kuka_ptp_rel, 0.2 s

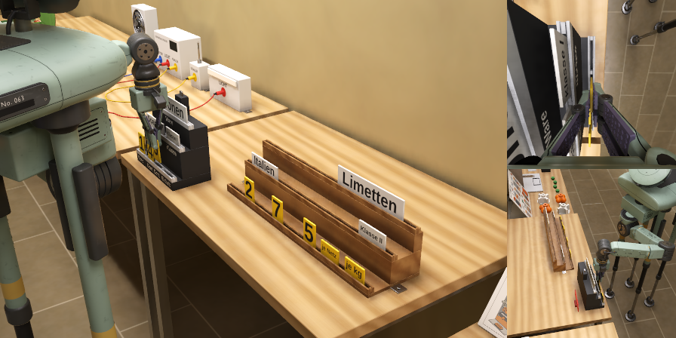R joints -87 103 75 117 71 96 80, 600 177 907, 2 -1 -100, -92 40 -2, 3. Torso joints 587. Base. Camera -468 -918 1523, 73 53 -43, 57 -82 -4

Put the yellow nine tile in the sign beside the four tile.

PTP_REL {A1 -0.03, A2 -0.64, A3 1.05, A4 0.56, A5 1.02, A6 -0.74, A7 -0.15}
GRIP(0.0)
